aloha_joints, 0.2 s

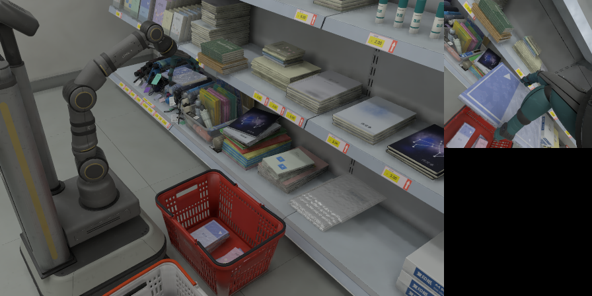R joints 13 -5 10 72 -1 74 -3, 454 -11 761, 3 -6 -100, 100 -1 3, 81, tips 12 -17 100, 18 96 101, 4 96 102. Torso joints 8. Base. Camera -283 -1201 1378, 51 66 -56, 79 -61 0
[0.227, -0.092, 0.171, 1.257, -0.010, 1.294, -0.058, 1.00, 0.012, -0.017, 0.100, 0.018, 0.096, 0.101, 0.004, 0.096, 0.102, 0.008, 0.000, 0.000, 0.000]

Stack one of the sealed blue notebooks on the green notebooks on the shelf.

[0.227, -0.091, 0.172, 1.256, -0.012, 1.295, -0.056, 1.00, 0.013, 0.004, 0.105, 0.017, 0.079, 0.106, 0.004, 0.085, 0.104, 0.008, 0.003, 0.040, -0.005]
